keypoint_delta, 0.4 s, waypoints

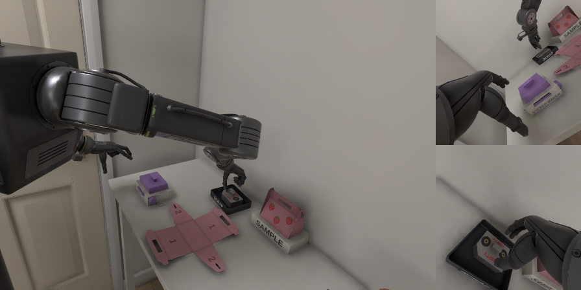R 110 557 851, 1 100 -2, 87 0 49, 51, tips 13 8 105, 20 71 105, 6 71 106, -8 33 54, -18 33 49. L -325 488 825, 32 92 22, -75 39 -53, 81, tips 13 11 103, 20 -89 105, 6 -89 105, -9 -34 55, -18 -33 50. Base. Camera 639, 4 42 91, 100 -9 0

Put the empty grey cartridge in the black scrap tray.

R435432453494509501545488530t500482499i499518499m500518500r500500500l500500501 L500500500t499499500i500500500m500500500r500500500l500500500 B500500500
